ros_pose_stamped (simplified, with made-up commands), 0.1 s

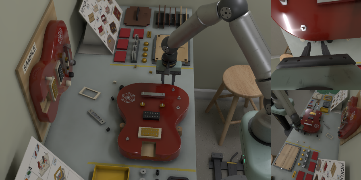R 445 -295 42, 0 0 -100, 100 0 0, 35. Base. Camera 458 931 1207, 8 -70 -70, -100 -10 -2
pose: {position: {x: 0.4449, y: -0.2946, z: 0.0422}, orientation: {x: -0.706, y: -0.708, z: 0.000, w: 0.002}}
gripper: {position: 0.0350}
base: {forward: 0.0000, left: 0.0000, turn_left: 0.000}

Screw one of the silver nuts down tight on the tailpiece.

pose: {position: {x: 0.4449, y: -0.2947, z: 0.0411}, orientation: {x: -0.707, y: -0.708, z: 0.000, w: 0.001}}
